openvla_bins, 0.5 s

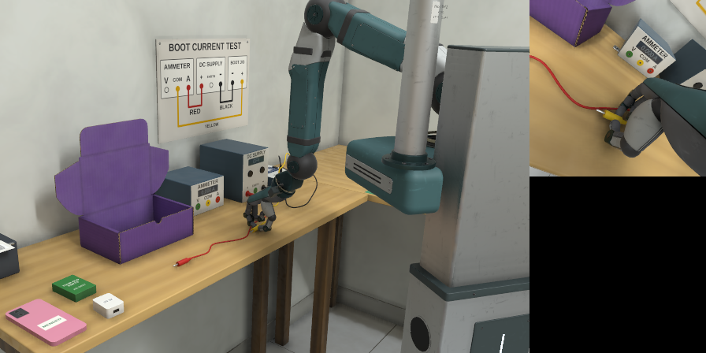R -19 146 1422, -10 97 22, -70 -23 67, 2, tips 18 34 106, 19 57 107, 7 43 70. Base. Camera 544, 3 -96 -28

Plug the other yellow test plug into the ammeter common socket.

129 112 123 128 128 128 0 128 129 128 129 127 128 128 129 126 128 128 128
